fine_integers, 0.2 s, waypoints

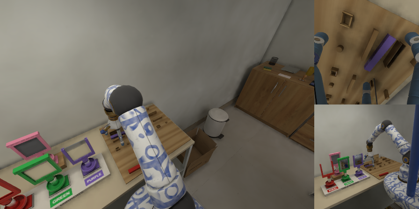R 580 -15 926, 1 0 -100, 99 -15 1, 142, tips 0 -80 147, 69 40 146, -70 40 146. Base. Camera 9 101 1618, 62 -45 -65, -59 -81 0
58024,-1479,92617,23796,20479,91,14210,0,-8001,14676,6934,3968,14626,-6952,3987,14629,0,0,0

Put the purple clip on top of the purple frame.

57828,-1577,91641,23820,20500,11,14210,0,-8047,14641,6929,3961,14633,-6940,3988,14636,0,-3,0
